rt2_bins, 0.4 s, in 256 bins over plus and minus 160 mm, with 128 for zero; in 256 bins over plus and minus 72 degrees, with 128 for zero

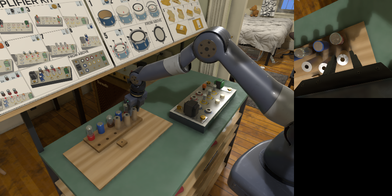R 665 245 71, 24 5 -97, 21 -98 0, 42. Base. Camera -27 611 647, 71 -46 -54, -56 -83 -2

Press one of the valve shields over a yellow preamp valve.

0 128 128 128 128 128 128 215 128 128 128
